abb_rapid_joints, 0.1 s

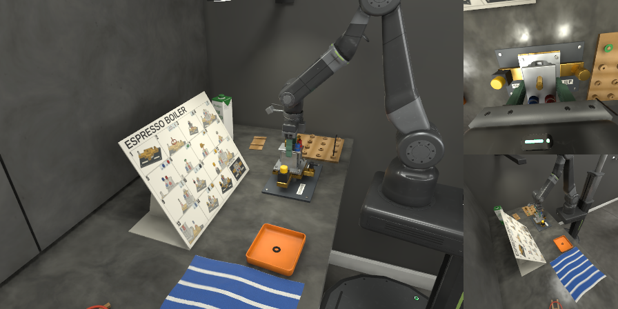R joints -8 29 105 0 45 1, 454 -7 124, 0 0 -100, 13 -99 0, 58. Torso joints 480. Base. Camera 86 998 664, 47 -75 -46, -86 -51 -4
MoveAbsJ [-8.5,29.3,105.3,-0.1,45.5,0.9], vmax, fine, tool0;
g_MoveTo 57.8;
Set_torso [479.9];
Set_base [0.0,0.0,0.0];

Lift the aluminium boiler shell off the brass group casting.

MoveAbsJ [-8.6,28.6,105.1,-0.1,46.4,1.0], vmax, fine, tool0;
g_MoveTo 47.7;
Set_base [-0.2,-0.1,0.0];
